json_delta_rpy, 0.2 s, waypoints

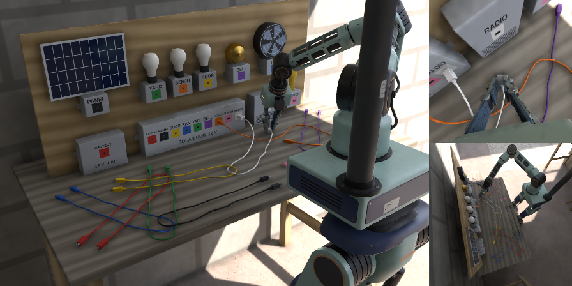R 587 -208 34, 38 -16 -91, -39 -92 0, 15. Base. Camera -566 803 684, 75 -50 -43, -56 -83 -3

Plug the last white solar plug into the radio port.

{"arm": {"position": {"x": 2.6, "y": -2.9, "z": 36.8}, "rotation": {"roll": -0.3, "pitch": -0.7, "yaw": 1.6}, "grip": 0.00}, "base": {"forward": 0.2, "left": 0.0, "turn_left": 0.0}}
